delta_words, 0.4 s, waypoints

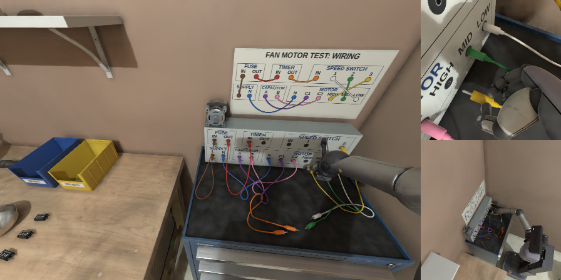R 423 527 456, -33 73 60, 87 48 -11, 2, tips 14 28 90, 16 47 92, 6 38 53, -8 37 46. Base. Head 6 38. Camera 1529, 0 61 79, 100 0 0

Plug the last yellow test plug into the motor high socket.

R right 2 down 4 away 20 tipnear 1 cw 4 close 2t501507497i500493496m500500500r500500500 B500500500 E500500
